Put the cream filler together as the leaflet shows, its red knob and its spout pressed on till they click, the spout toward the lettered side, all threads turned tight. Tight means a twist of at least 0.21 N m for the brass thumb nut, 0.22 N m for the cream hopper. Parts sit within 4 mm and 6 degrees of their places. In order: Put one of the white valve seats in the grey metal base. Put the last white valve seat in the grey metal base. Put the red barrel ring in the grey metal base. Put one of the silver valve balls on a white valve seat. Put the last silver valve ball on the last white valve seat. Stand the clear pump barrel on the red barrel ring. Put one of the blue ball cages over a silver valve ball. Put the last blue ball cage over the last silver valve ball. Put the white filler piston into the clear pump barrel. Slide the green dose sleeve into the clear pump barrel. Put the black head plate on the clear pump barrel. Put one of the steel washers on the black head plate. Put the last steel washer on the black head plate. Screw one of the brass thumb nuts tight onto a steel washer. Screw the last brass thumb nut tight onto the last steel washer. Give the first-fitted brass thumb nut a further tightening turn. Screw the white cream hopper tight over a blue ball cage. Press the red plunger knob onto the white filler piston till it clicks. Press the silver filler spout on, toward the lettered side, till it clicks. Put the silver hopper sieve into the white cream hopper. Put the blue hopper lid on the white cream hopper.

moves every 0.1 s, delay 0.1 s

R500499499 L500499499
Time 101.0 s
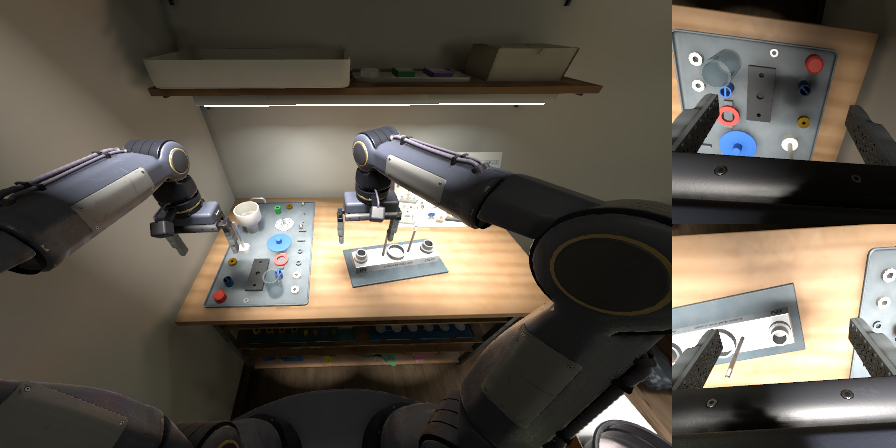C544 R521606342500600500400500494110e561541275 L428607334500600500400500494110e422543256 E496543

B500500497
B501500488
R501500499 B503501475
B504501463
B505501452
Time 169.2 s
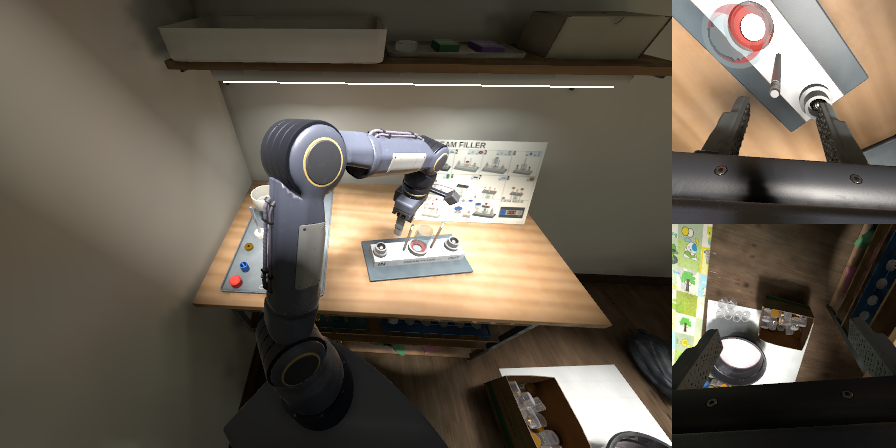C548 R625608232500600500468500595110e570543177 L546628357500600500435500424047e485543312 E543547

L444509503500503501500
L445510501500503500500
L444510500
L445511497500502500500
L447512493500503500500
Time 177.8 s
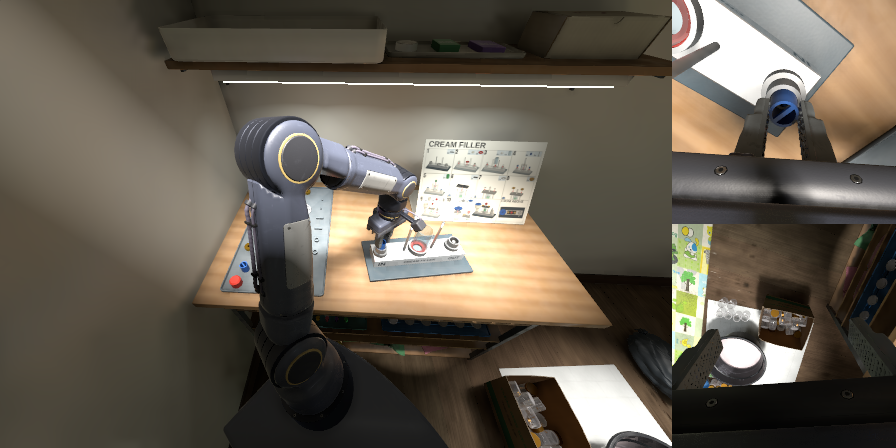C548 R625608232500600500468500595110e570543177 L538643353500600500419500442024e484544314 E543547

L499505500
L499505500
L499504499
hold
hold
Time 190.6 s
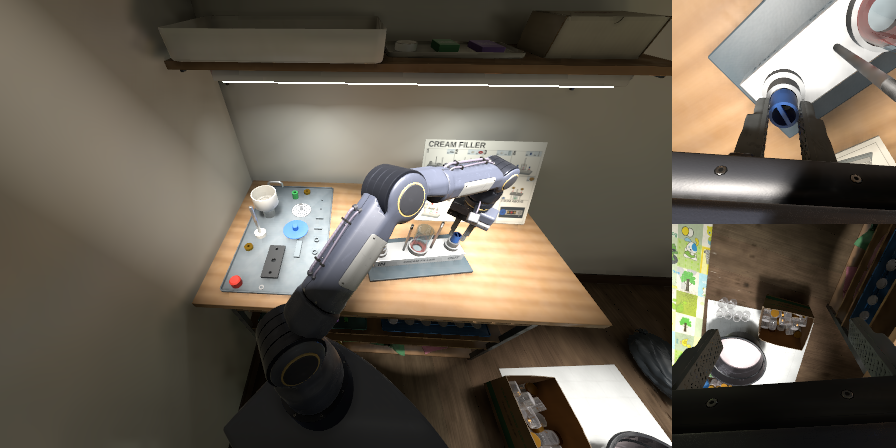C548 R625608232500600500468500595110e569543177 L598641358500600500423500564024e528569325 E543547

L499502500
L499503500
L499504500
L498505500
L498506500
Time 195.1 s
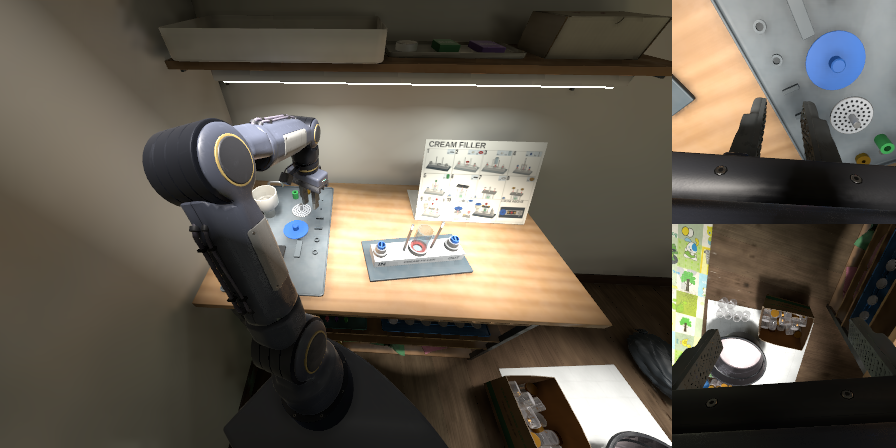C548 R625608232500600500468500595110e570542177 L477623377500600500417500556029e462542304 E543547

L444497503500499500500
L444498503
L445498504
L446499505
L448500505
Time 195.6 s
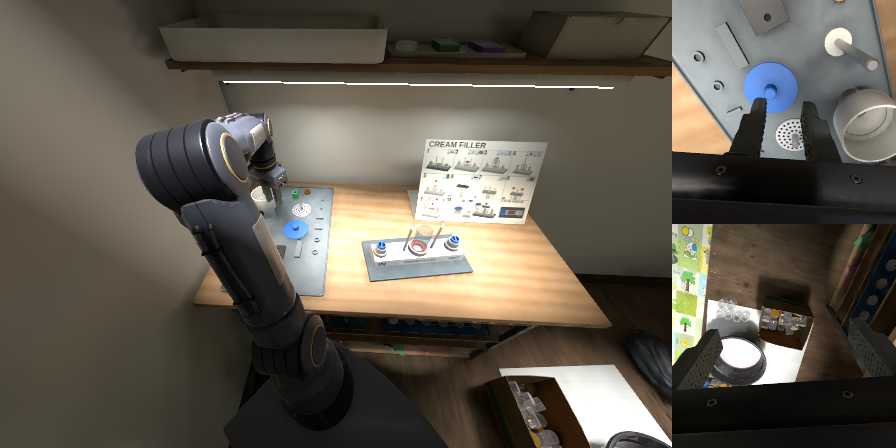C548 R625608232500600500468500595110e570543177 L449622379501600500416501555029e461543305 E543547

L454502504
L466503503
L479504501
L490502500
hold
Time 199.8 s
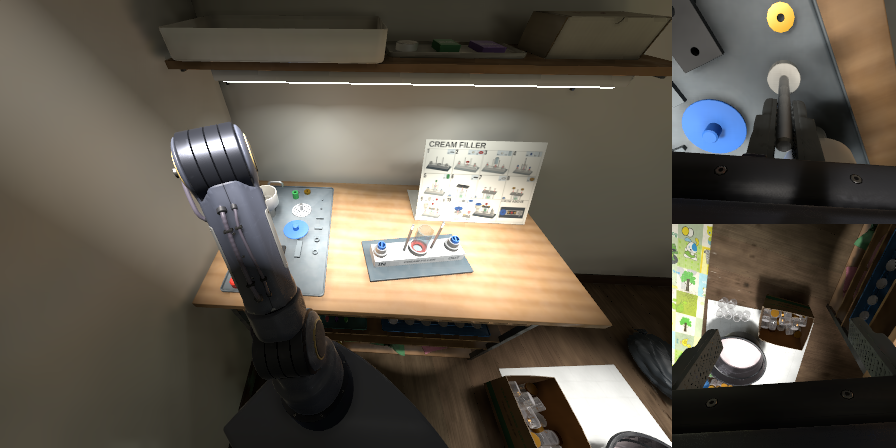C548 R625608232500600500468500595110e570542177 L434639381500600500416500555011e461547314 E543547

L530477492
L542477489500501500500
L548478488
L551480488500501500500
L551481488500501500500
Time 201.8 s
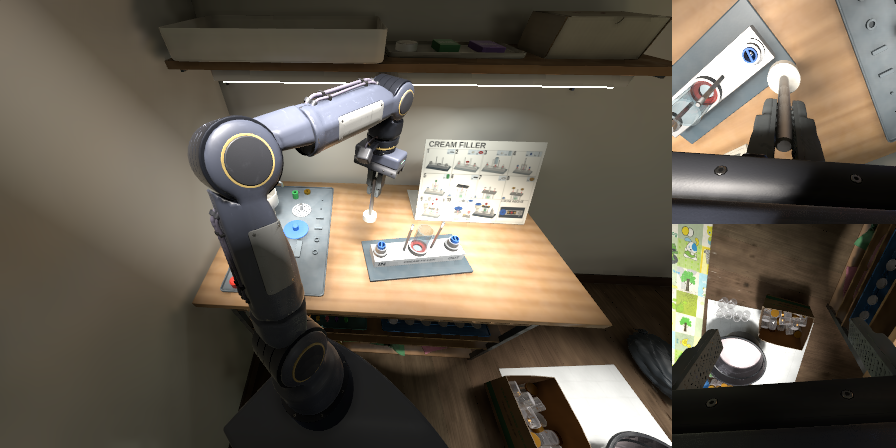C548 R625608232500600500468500595110e570543177 L533598361499600500421499561011e476543311 E543547

L553486493500501499500e536510520
L552492492500501499500
L552500491500502499500
L547511491
L537520492
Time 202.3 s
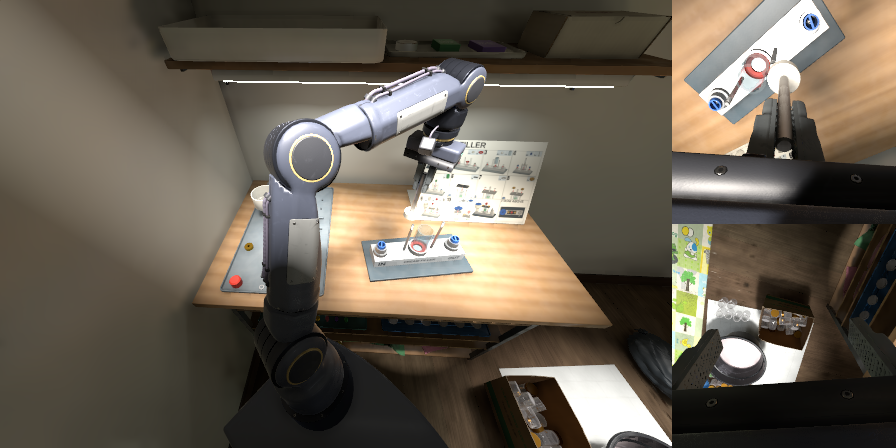C548 R625608232500600500468500595110e569543177 L561595357500600500423500564011e495548319 E543547

L523521495
L511518497
L502509499
L499503499
hold
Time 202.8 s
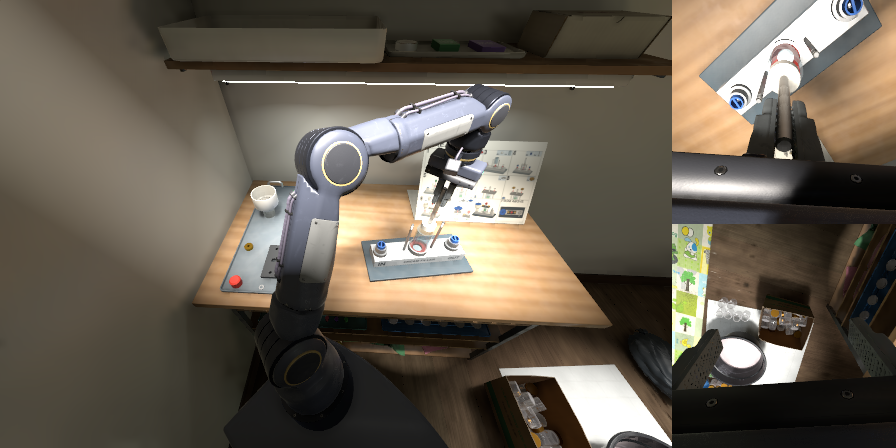C548 R625608232500600500468500595110e569543177 L570603355500600500423500564011e500550321 E543547

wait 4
L498499500
hold
L498499500
hold
hold
L499500499
L499502499
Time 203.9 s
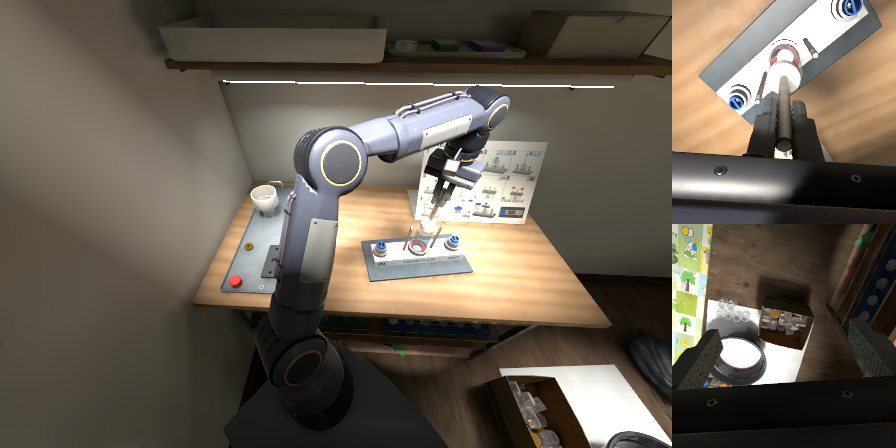C548 R625608232500600500468500595110e569543177 L570603356500600500423500564011e499550321 E543547

L499504499
L498505500
L498505500
L499505499
L499503499
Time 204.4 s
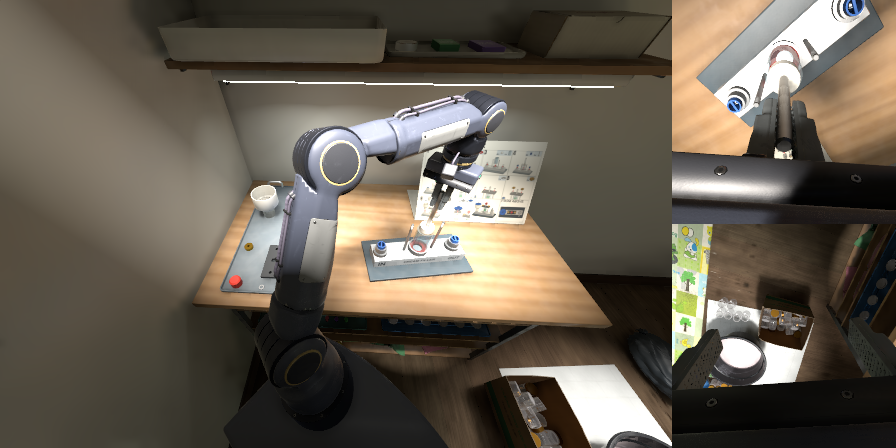C548 R625608232500600500468500595110e569543177 L569606356500600500423500564011e499550321 E543547

L499501499
hold
hold
L499504500
L499510500
L499516500
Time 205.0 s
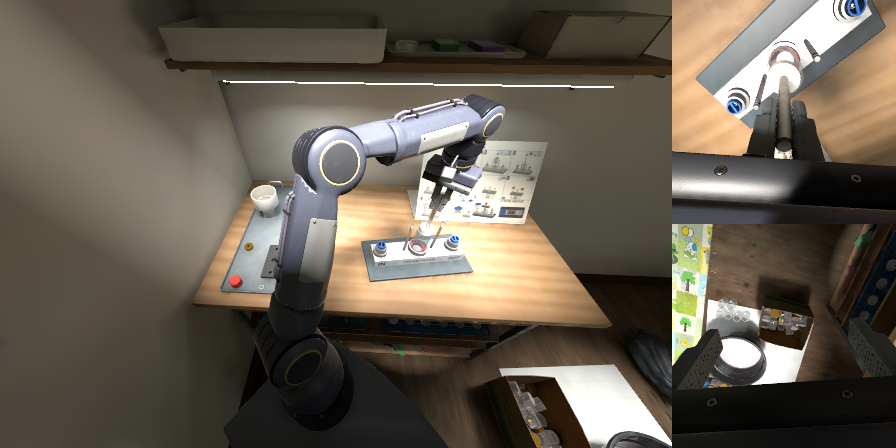C548 R625608232500600500468500595110e569543177 L569608356500600500423500564011e499550321 E543547

L499518500
L499520500
L499520500
L499520499
L498520499
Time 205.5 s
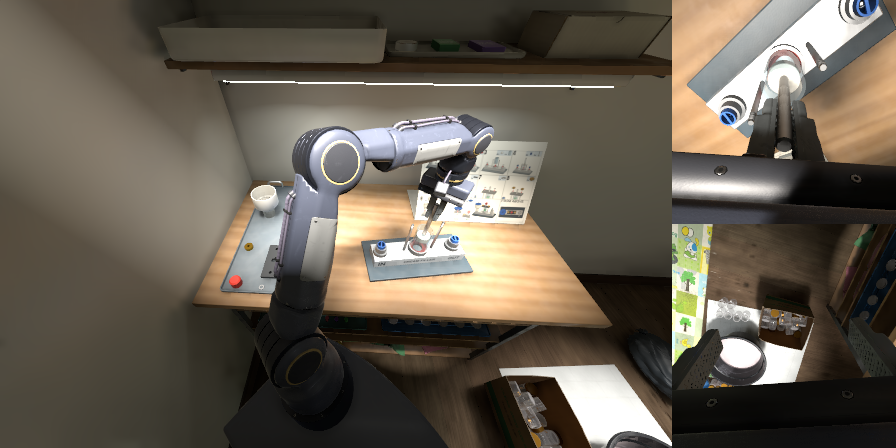C548 R625608232500600500468500595110e569543177 L569619356500600500423500564011e499551323 E543547

L499518499
L499515500
L499510500
L498506500
hold
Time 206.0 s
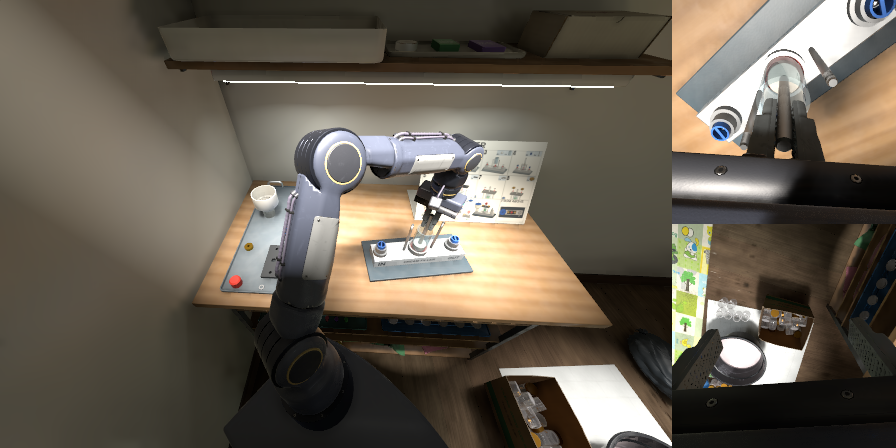C548 R625608232500600500468500595110e569543177 L569627356500600500423500564011e500552324 E543547

hold
hold
L500499499500500500508
hold
hold
hold
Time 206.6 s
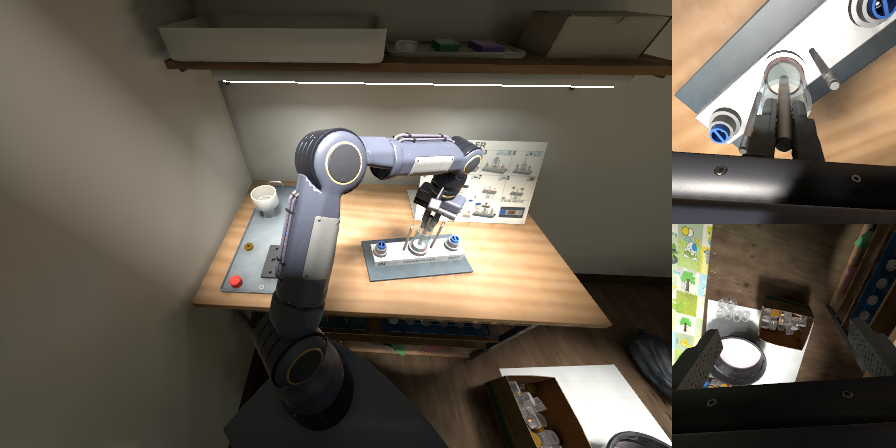C548 R625608232500600500468500595110e569543177 L570628356500600500423500564019e500552324 E543547

hold
hold
L498489500
L498478500
L499468499
L498466500
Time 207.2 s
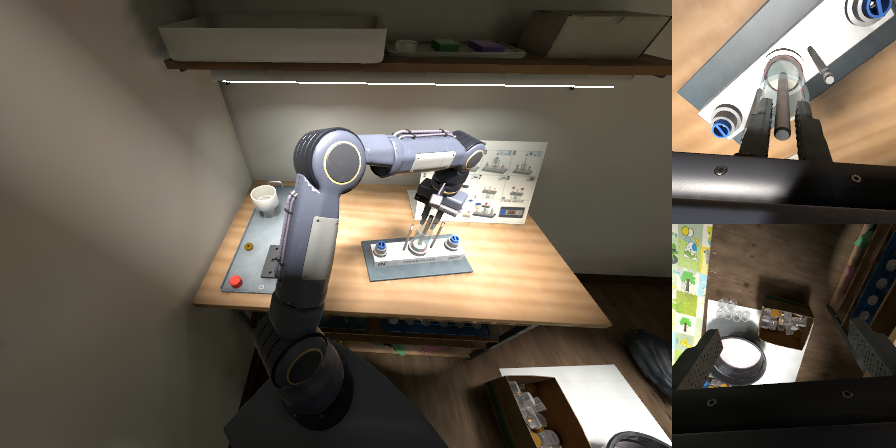C548 R625608232500600500468500595110e569543177 L569622356500600500423500564019e499551322 E543547

L490474506
L479487513500500500525
L467499522501497500500
L458506527501493500500
L454510530502489499500
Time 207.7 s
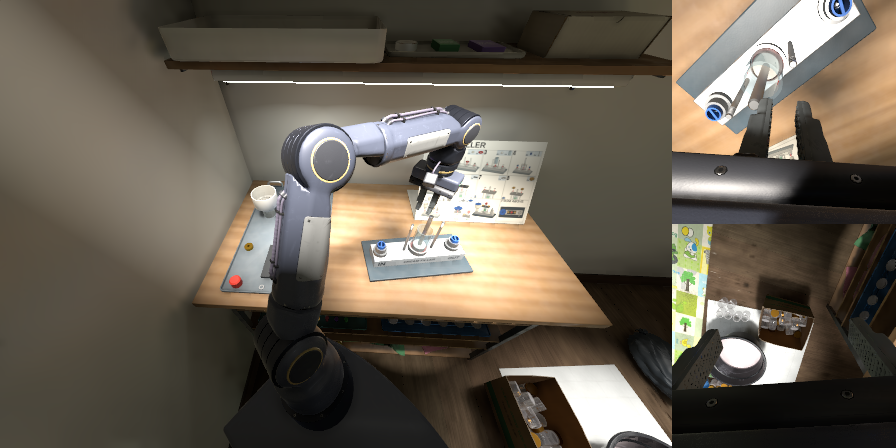C548 R625608232500600500468500595110e569543177 L560614362500600501421500562019e491549322 E543547

L452512531502485499500
L452513531502484499500
L453514531503483499500
L452515532503483498500
L453514531503483499500
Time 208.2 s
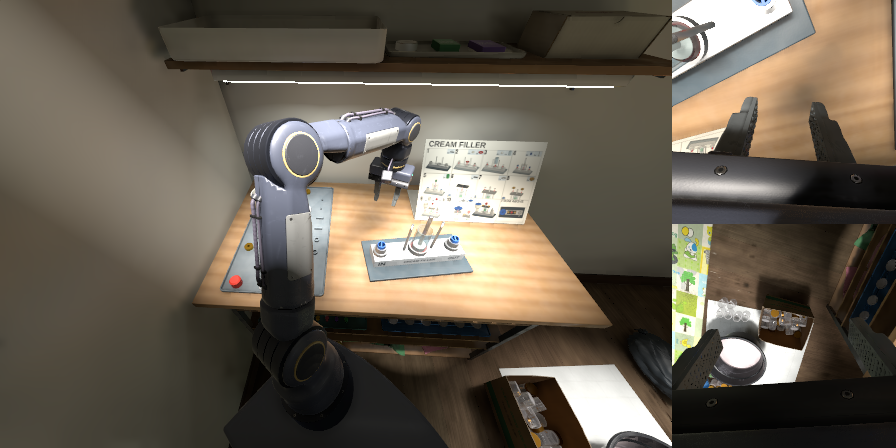C548 R625608232500600500468500595110e570543177 L536621379502600505408500538044e480547321 E543547

L452515531503483499500
L454515531503484499500e487504506
L454514531503484500500
L453515531503483500500
L454516531503483500500
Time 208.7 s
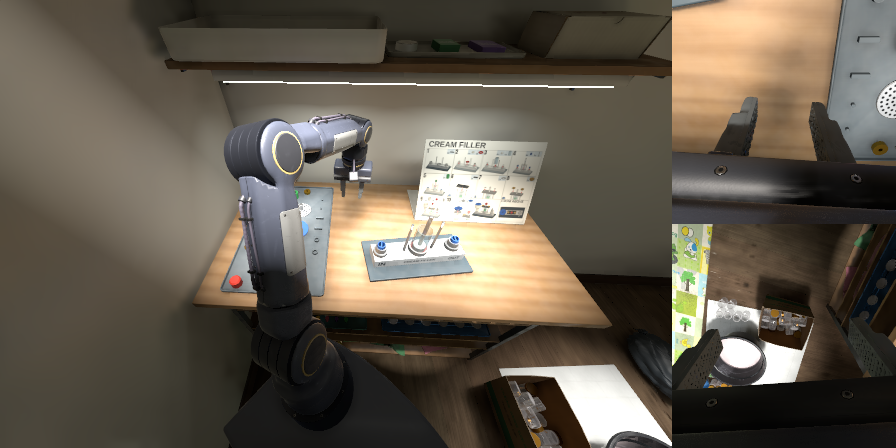C548 R625608232500600500468500595110e570543177 L511629396501600510400500509044e475550324 E543547

L455516532504484500500
L455517532504484501500
L455517532503483501500
L455517533503483501500
L454518533503483501500
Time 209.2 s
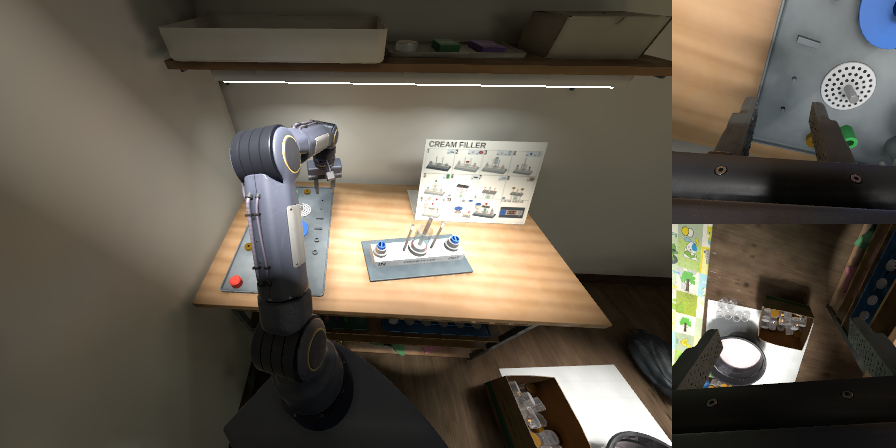C548 R625608232500600500468500595110e570543177 L488638413496599515402500479044e474557333 E543547

L454519532503484501500
L455519531503486501500
L459518529503490500500
L462518527502494500500
L472515519
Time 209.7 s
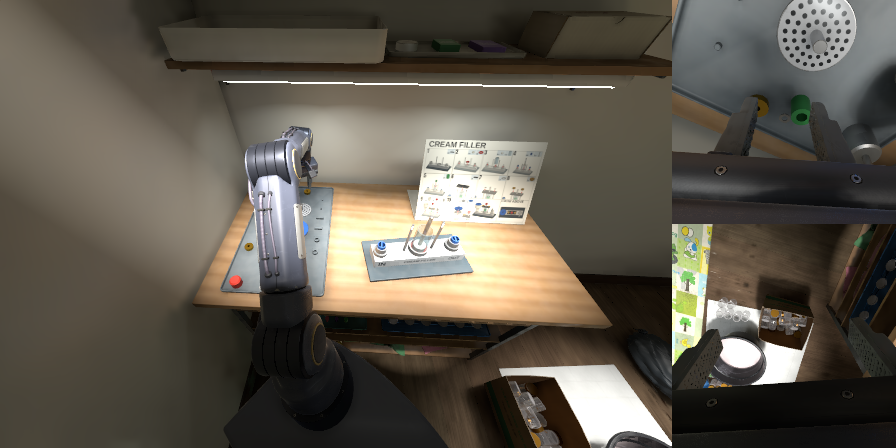C548 R625608232500600500468500595110e570543177 L465648430492598517410500456044e471571345 E543547

L482512512
L492505505
hold
hold
hold
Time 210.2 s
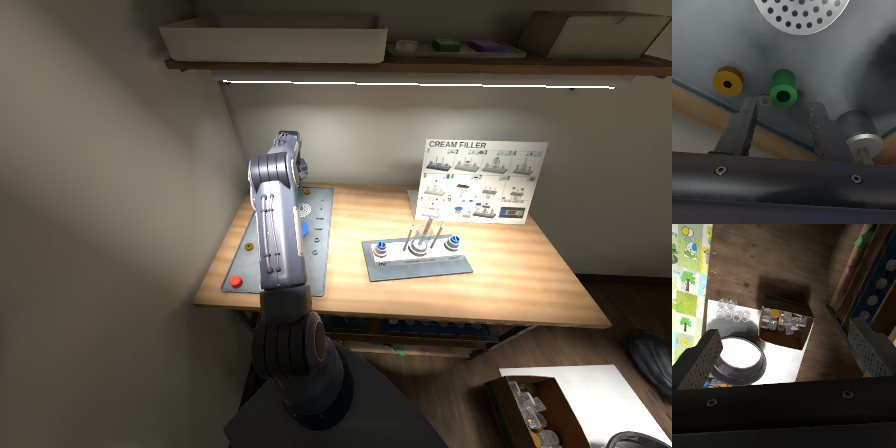C548 R625608232500600500468500595110e570543177 L459653434491598518411500455044e469576348 E543547

L500499499
L501499499
hold
L501499498
hold
hold
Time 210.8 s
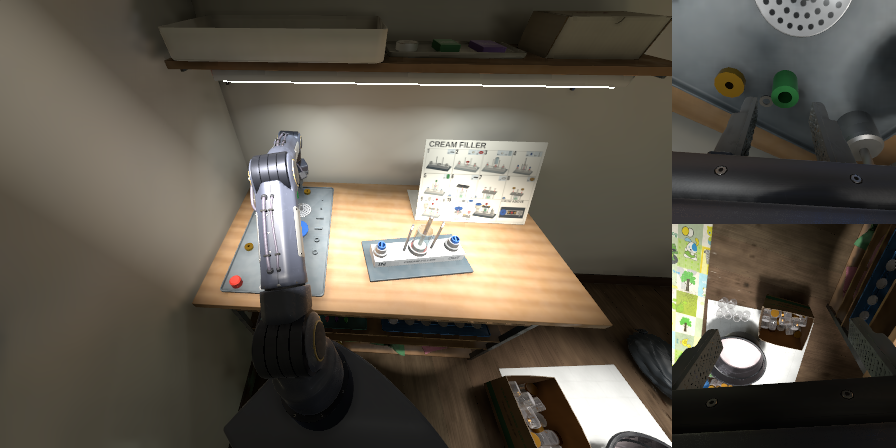C548 R625608232500600500468500595110e570543177 L459653434491598518411500455044e469576348 E543547

hold
L500503499
L500508499
L500512499
L499512499
L499509499
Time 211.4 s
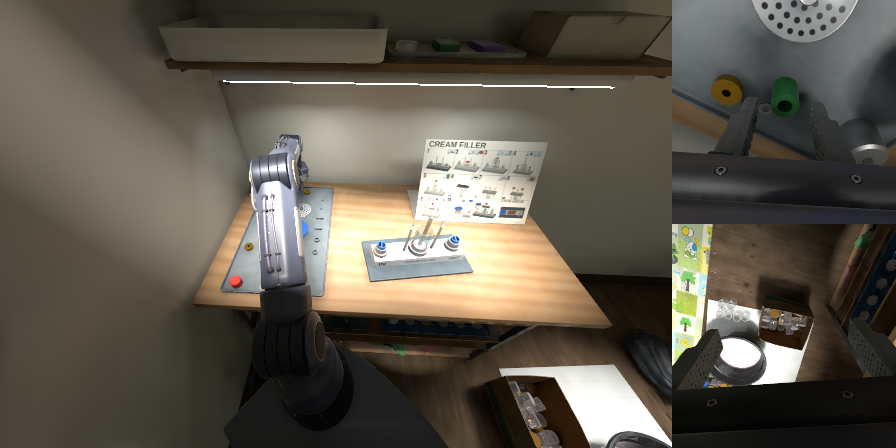C548 R625608232500600500468500595110e570543177 L459657434491598518411500455044e469577349 E543547

L500506499
hold
hold
L500499499500500500478
hold
hold
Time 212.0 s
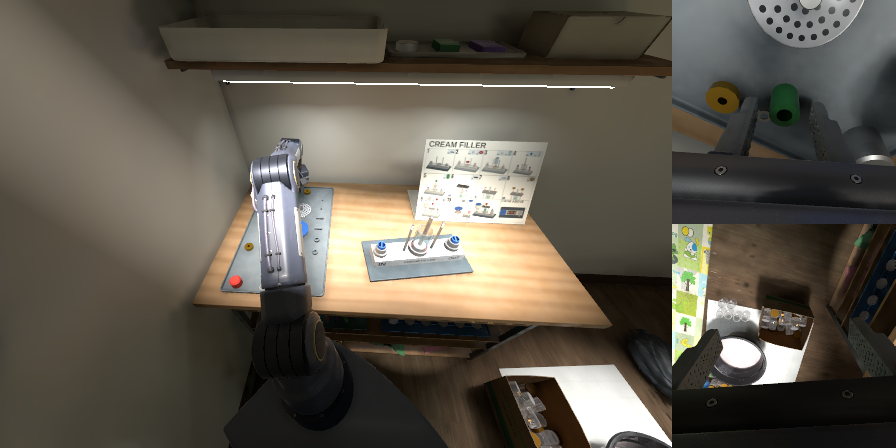C548 R625608232500600500468500595110e570543177 L459659434491598518411500455044e469578349 E543547

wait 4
L500499499500500500496
hold
hold
L501490497
L504481495
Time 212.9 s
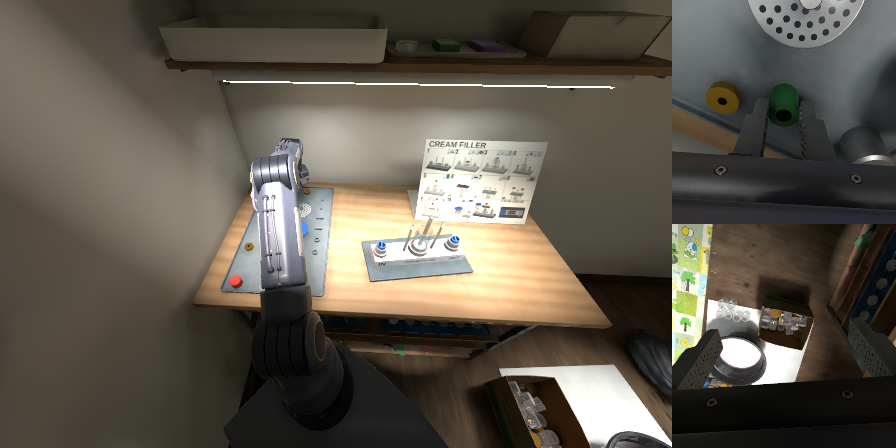C548 R625608232500600500468500595110e570543177 L460658434491598517411500455025e469578349 E543547

L515475487501502500500
L526476479500504500500
L536475472500509500500
L540476469500513500500
L542478467500515500500
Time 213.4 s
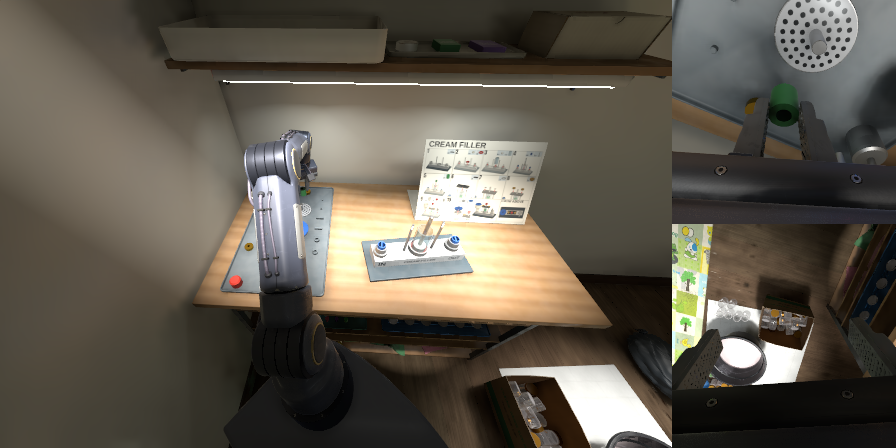C548 R625608232500600500468500595110e570543177 L473646424493598519406500466025e472563338 E543547

L543479467499516500500e500475474
L543480466499517500500
L543481467500517500500
L543481467500516500500
L543481467500516500500
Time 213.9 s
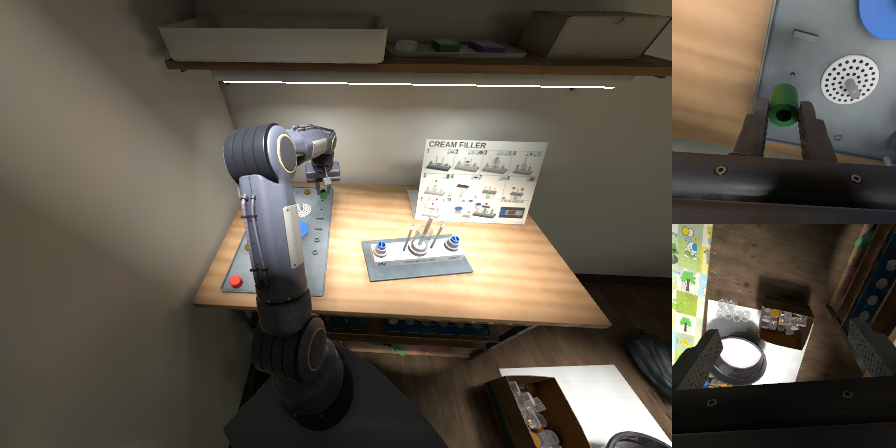C548 R625608232500600500468500595110e570543177 L496636407499598520400500495025e473551325 E543547

L543481466499517500500
L544481466499517500500
L545480468500517500500
L544480470500516499500
L544479469500517499500
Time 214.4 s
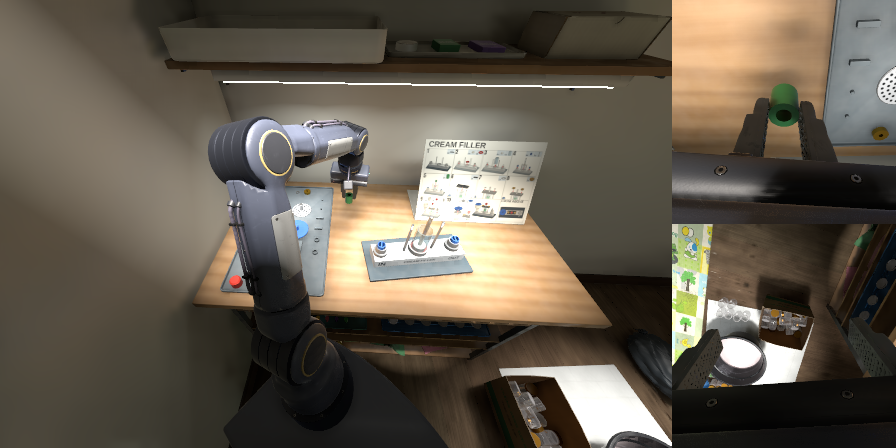C548 R625608232500600500468500595110e570543177 L519627390505598520403500525025e473546317 E543547

L545479469499517500500
L545480469500517500500
L545480469500516500500
L544480469500516500500
L545480469500516500500
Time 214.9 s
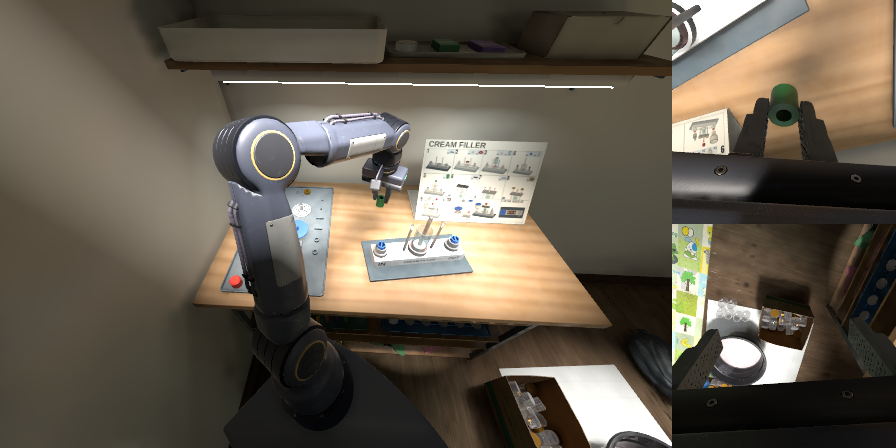C548 R625608232500600500468500595110e570543177 L542616374510598517415499552025e477544315 E543547

L545481469500513500500
L545482469500509499500
L541484471
L538486473
L529492480500500500500
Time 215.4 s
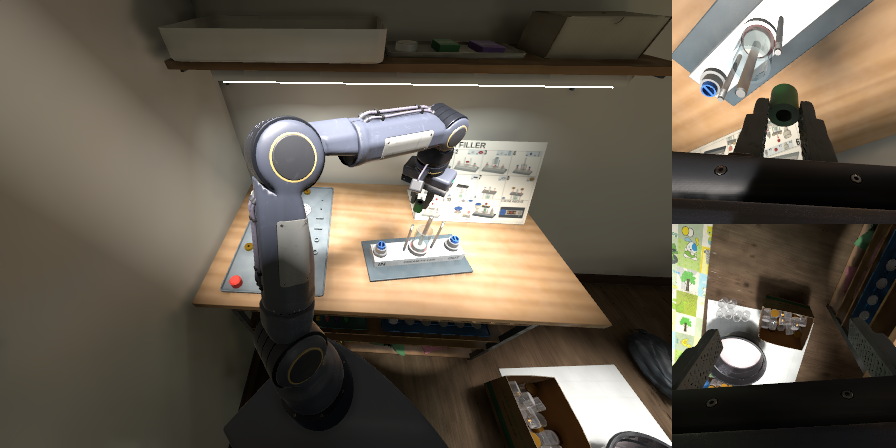C548 R625608232500600500468500595110e570543177 L564608359513598516423500564025e486545316 E543547

L519497487
L509499493
hold
hold
hold
hold
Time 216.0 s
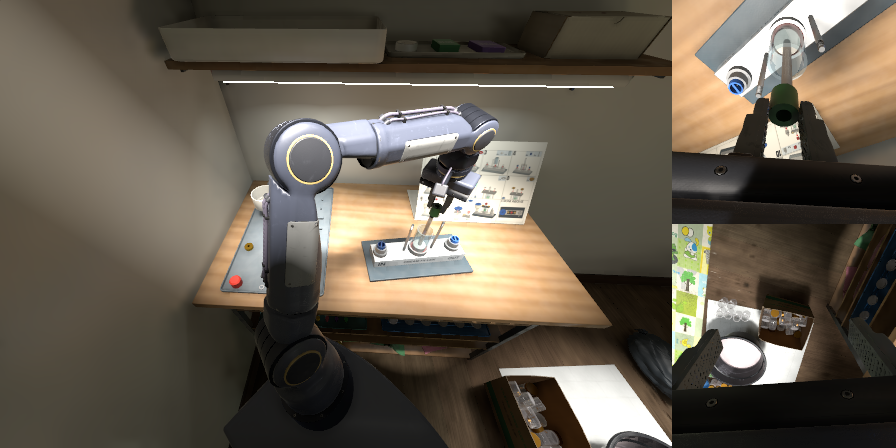C548 R625608232500600500468500595110e569543177 L570607355513598516423500564025e490545316 E543547

hold
L498500501
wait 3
L498500499
L498503500
L498505500
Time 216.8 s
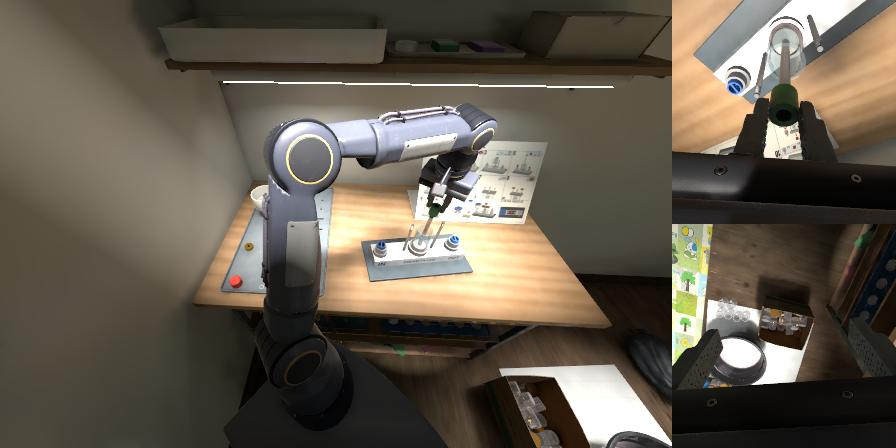C548 R625608232500600500468500595110e569543177 L569607355513598516423500564025e490545316 E543547

L499505500
L499505499
L499505499
L499504500
hold
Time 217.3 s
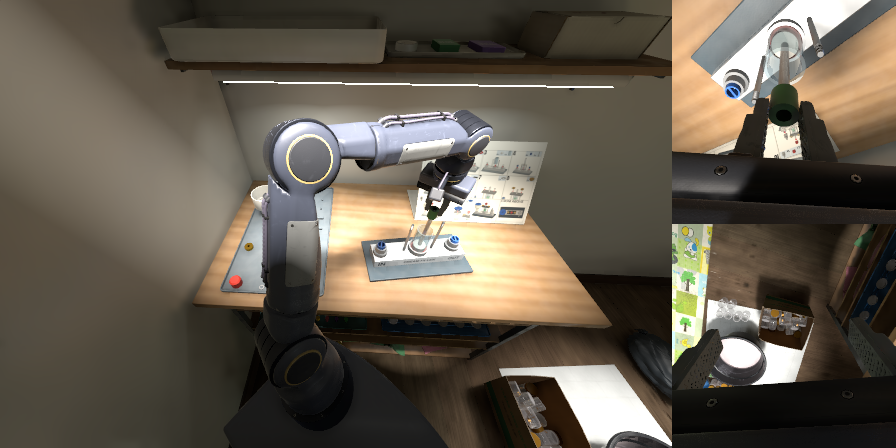C548 R625608232500600500468500595110e569543177 L569610356513598516423500564025e490546316 E543547

hold
L499499499
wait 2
L499505499
L499512500
L499519500
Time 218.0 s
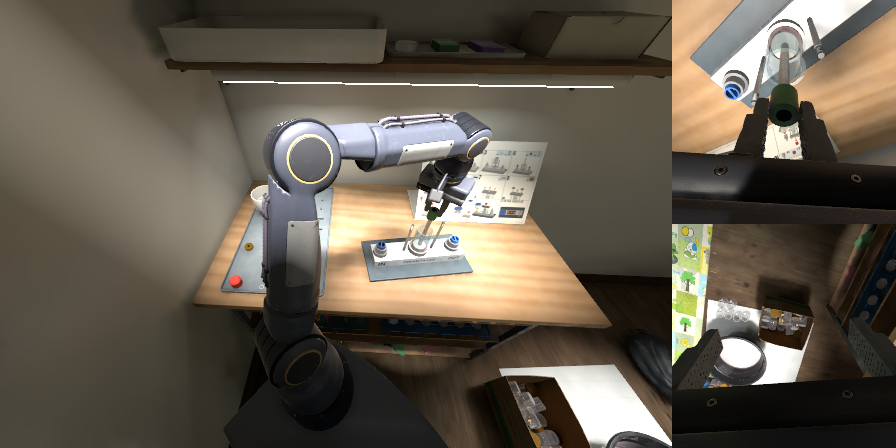C548 R625608232500600500468500595110e570543177 L569612356513598516423500564025e490546317 E543547

L499521500
L499522499
L498522499e502505508
L498522500e502505508
L499519500499500500500
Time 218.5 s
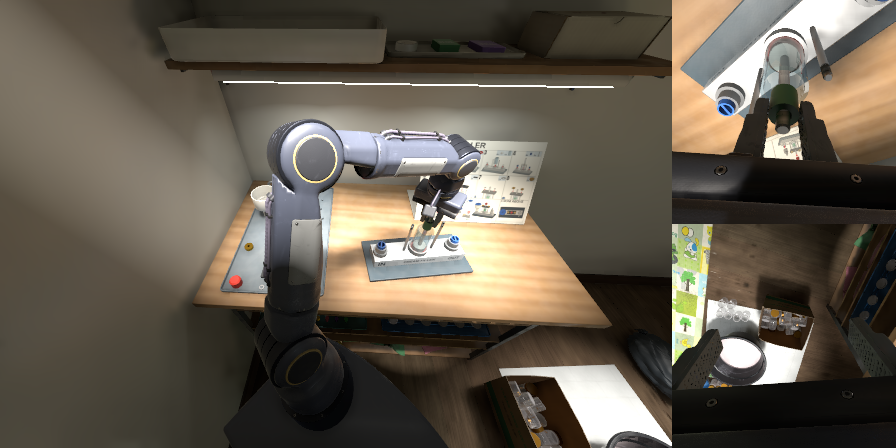C548 R625608232500600500468500595110e569543177 L569624356513598516423500564025e491547319 E543547

L499513499
L499508499
hold
hold
hold
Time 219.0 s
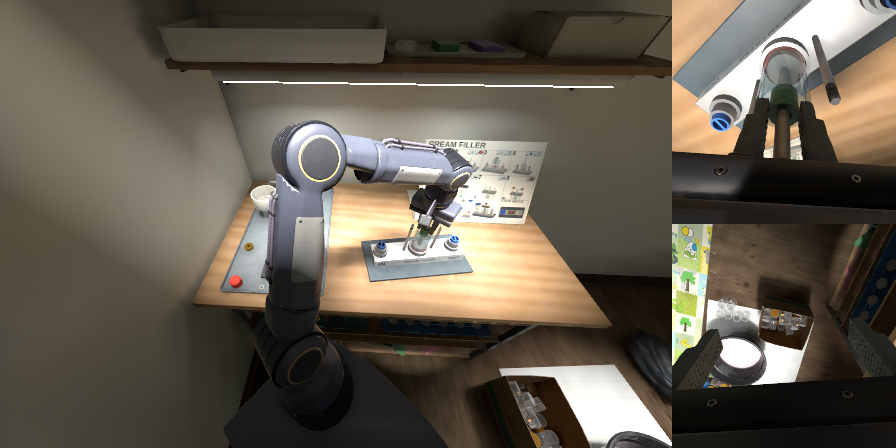C548 R625608232500600500468500595110e569543177 L569629356512598515423500564025e492548320 E543547

L499499500500500500510
L499499500500500500508
hold
hold
hold
hold
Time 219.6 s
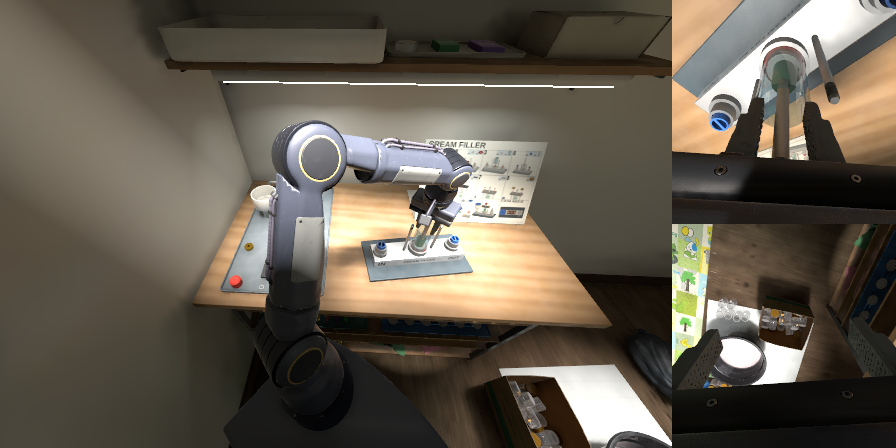C548 R625608232500600500468500595110e569543177 L569629356512598515423500564033e492548320 E543547

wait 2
L499489499
L499478499
L500467499
L498463500
L490470499
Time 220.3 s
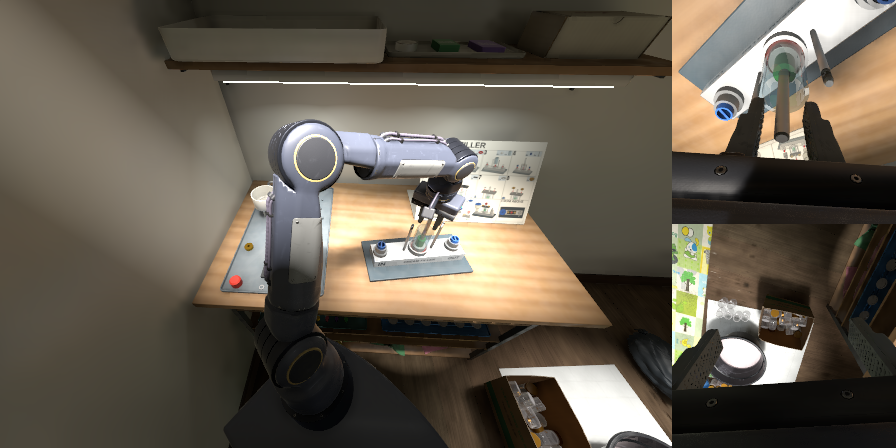C548 R625608232500600500468500595110e569543177 L569619356512598515423500564033e490546318 E543547

L480482498500500500539
L465495498500499500500
L453502498500497501500
L444508497499494501500
L442510496497491502500
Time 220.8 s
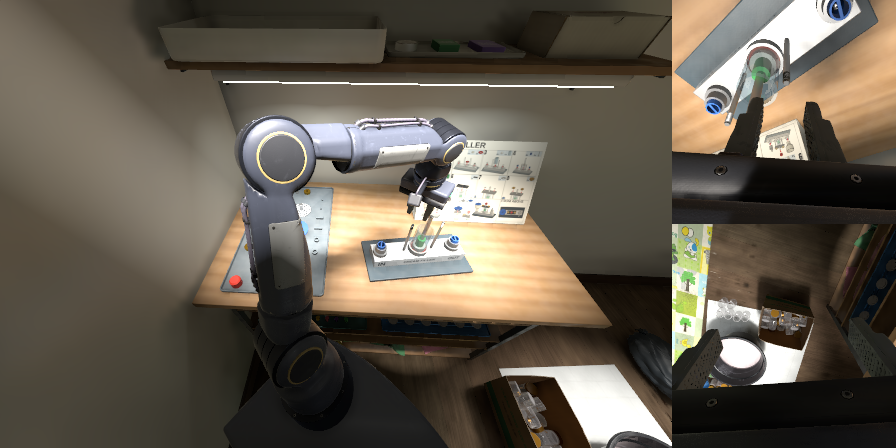C548 R625608232500600500468500595110e570543177 L553614355511598515421500561049e475542311 E543547

L442512496497489502500
L443513496497489502500
L441514496497489502500
L442513496497489502500
L444513495497490502500
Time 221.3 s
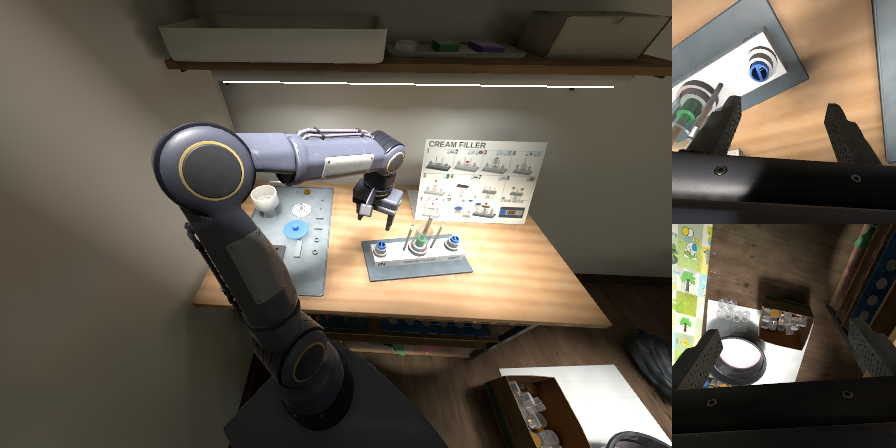C548 R625608232500600500468500595110e570542177 L524621353506599512411500546072e461540298 E543547

L443515495497489502500
L443517496497489501500
L445519496496489501500
L447522496496490501500
L448526496497490502500
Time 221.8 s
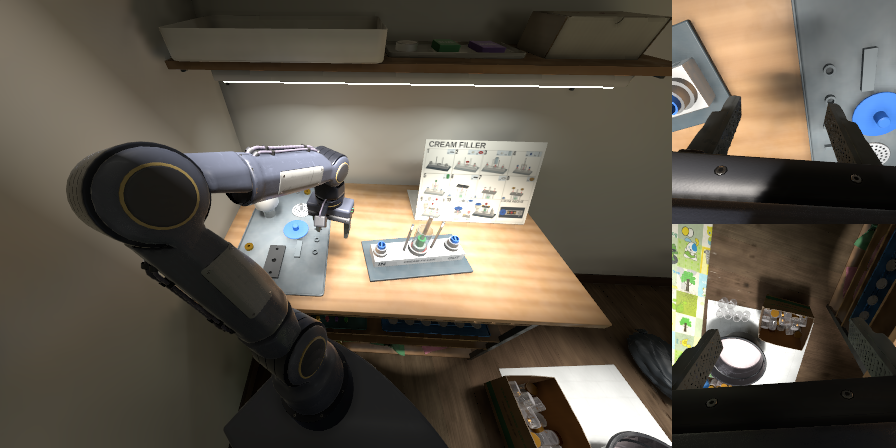C548 R625608232500600500468500595110e570542177 L495630352503600506404501527072e454540287 E543547

L448527497497489501500
L449527497497489501500
L448527498497490501500
L450527498498492501500
L453526498499495501500
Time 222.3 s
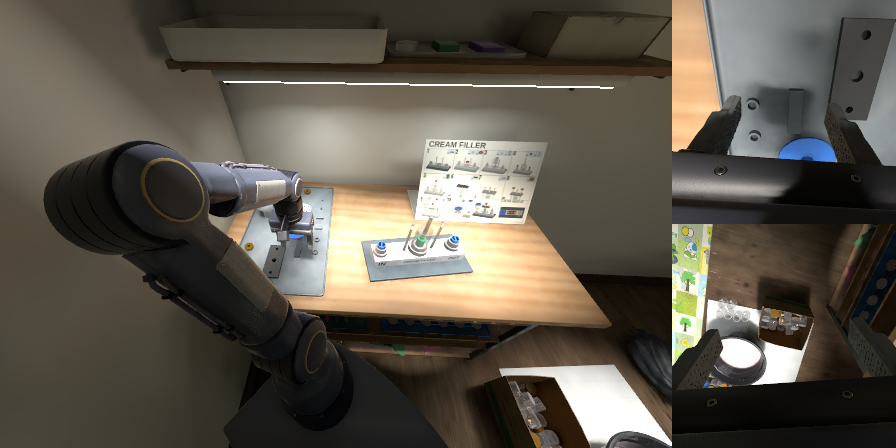C548 R625608232500600500468500595110e570542177 L468644350501600501400500509072e457539289 E543547

L458524498
L469520499
L480515500500500500500
L491508500
L497503499
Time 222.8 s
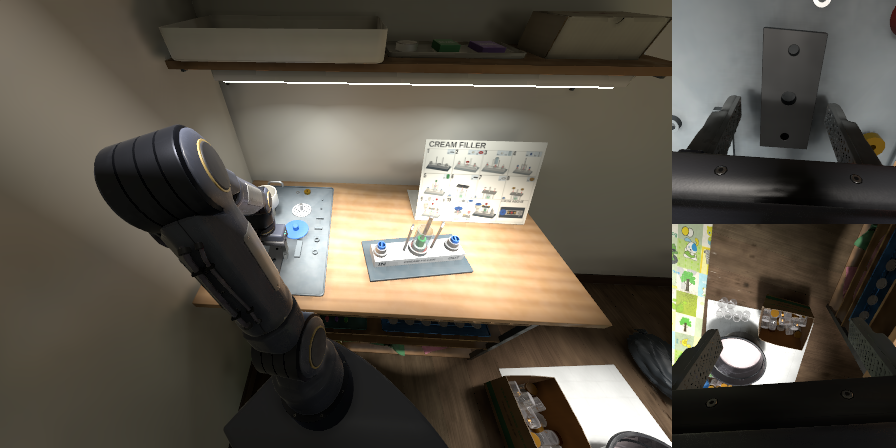C548 R625608232500600500468500595110e570543177 L451655350500600500400500506072e460540297 E543547

hold
hold
L500499500
hold
L501499500
hold
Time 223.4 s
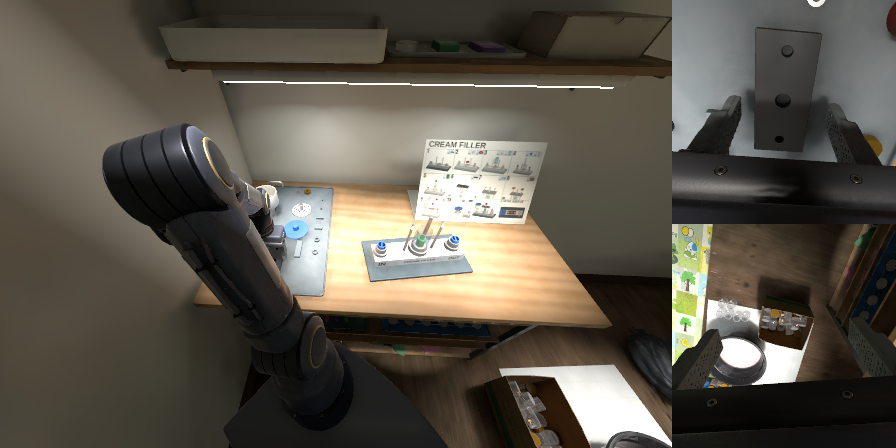C548 R625608232500600500468500595110e570542177 L451655350500600500400500506072e460540297 E543547

hold
hold
L500505500
L500510500
L500514500
L500515500
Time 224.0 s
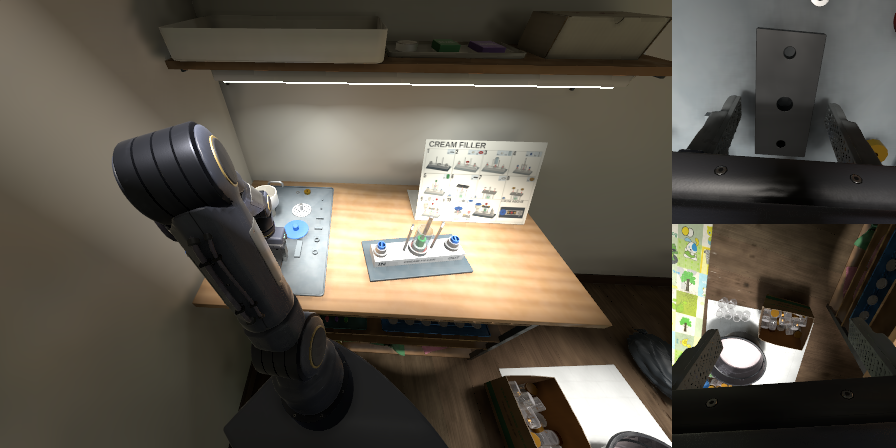C548 R625608232500600500468500595110e570542177 L451659350500600500400500506072e460541300 E543547

L500513500
L500508499
L500504499
L500501499
hold
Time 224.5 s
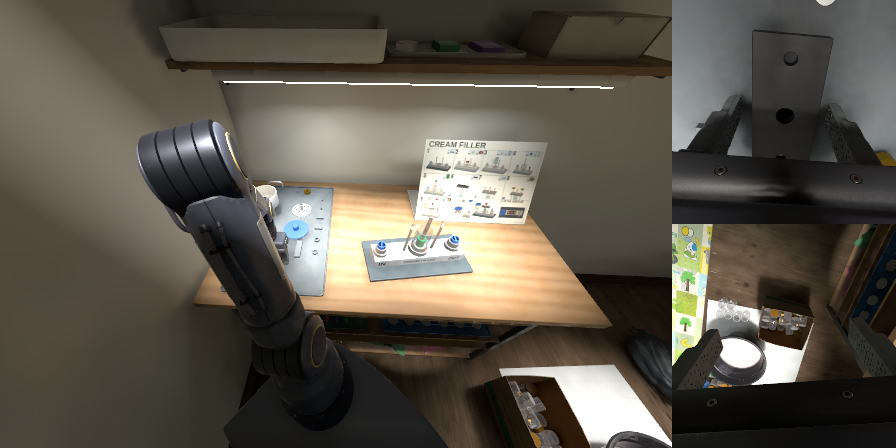C548 R625608232500600500468500595110e570543177 L452663350500600500400500506072e461542304 E543547

L500499500500500500478
hold
hold
hold
hold
L500499499500500500494
